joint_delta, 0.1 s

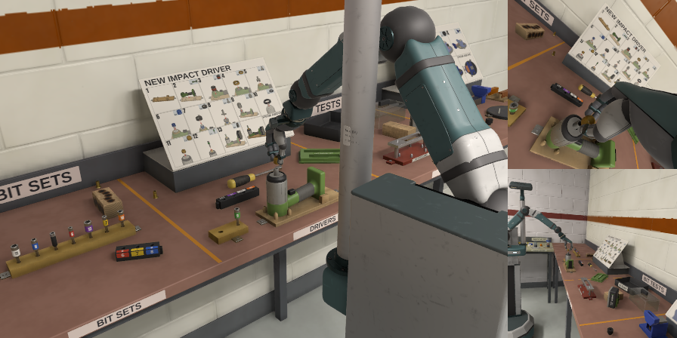R joints -77 32 92 17 2, 186 634 183, -1 3 -100, 24 97 2, 16, tips 15 29 124, 21 60 125, 4 61 125. Torso joints 755. Base. Camera -654 -287 690, 58 71 -40, 76 -65 -4

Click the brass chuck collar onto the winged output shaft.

R497509500491502485t501509498i500495498m500497499
